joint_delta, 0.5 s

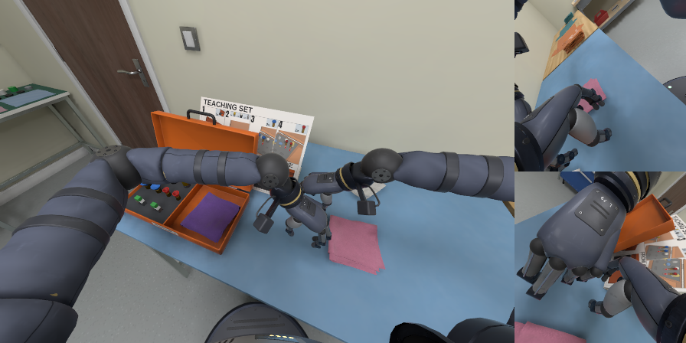R joints 112 67 -123 129 94 -38 -8, 407 -172 91, 0 1 -100, 43 90 1, 46, tips 15 16 124, 23 78 126, 6 78 125, -10 40 66, -21 39 60. L joints 84 11 -90 109 95 -55 -18, 315 -134 91, 0 0 -100, 40 92 0, 46, tips 14 -17 124, 24 -78 125, 7 -78 125, -10 -40 66, -22 -39 60. Torso joints 620. Base. Head -3 46. Camera 131 -4 533, 70 -4 -72, -5 -100 0

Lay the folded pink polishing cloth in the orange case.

R471677501448616423208499t500500500i500499500m500500500r500499499l500500500 L476321470337455532530499t500500500i500500500m500500500r500500500l500500500
